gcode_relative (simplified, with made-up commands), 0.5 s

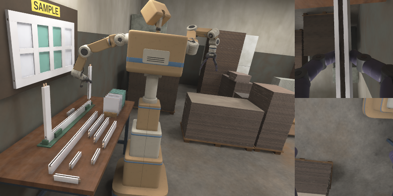R 171 -496 1260, 0 0 -100, 0 100 0, 126, tips 0 -74 146, 0 74 147. L 308 603 983, 87 -14 -47, 16 99 0, 11, tips 0 14 145, 0 -14 146. Base. Camera -1492 87 1453, 95 -4 -30, -1 -99 11

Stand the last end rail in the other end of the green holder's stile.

T2 G91 G1 X-0.2 Y-1.0 Z-5.1 A-0.1 B-0.9 C0.0 S0.0
